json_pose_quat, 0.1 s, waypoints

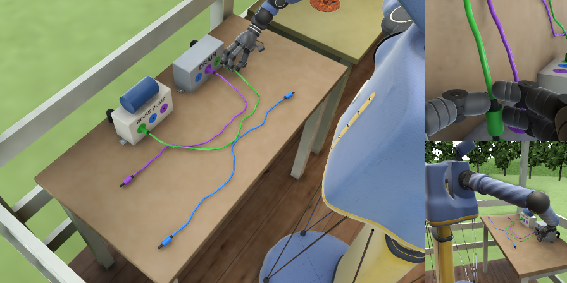R 650 -436 60, 29 73 -62, 31 54 78, 5, tips 0 -17 160, 15 4 161, -15 16 161. Base. Camera 240 773 1274, 22 -55 -81, -93 -37 0
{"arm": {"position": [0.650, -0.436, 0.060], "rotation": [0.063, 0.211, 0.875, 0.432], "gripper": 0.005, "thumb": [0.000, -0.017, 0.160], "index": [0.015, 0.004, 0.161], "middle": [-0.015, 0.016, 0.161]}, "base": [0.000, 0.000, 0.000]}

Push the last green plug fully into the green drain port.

{"arm": {"position": [0.655, -0.438, 0.060], "rotation": [0.063, 0.211, 0.875, 0.431], "gripper": 0.000, "thumb": [0.000, -0.008, 0.155], "index": [0.015, -0.002, 0.157], "middle": [-0.015, 0.008, 0.158]}, "base": [0.000, 0.001, 0.000]}
